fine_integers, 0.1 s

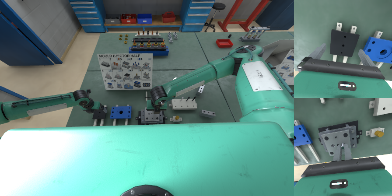R 351 -61 142, -2 1 -100, -1 -100 -1, 10. L 396 359 61, 0 -1 -100, 0 -100 1, 110. Base. Head -2 61. Camera 120 0 750, 48 -1 -88, -3 -100 0
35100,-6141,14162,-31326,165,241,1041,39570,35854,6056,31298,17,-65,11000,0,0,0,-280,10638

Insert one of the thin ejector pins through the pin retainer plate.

35104,-6141,13600,-31321,156,231,0,39570,35868,6044,31292,16,-67,11000,0,-2,-1,-276,10638
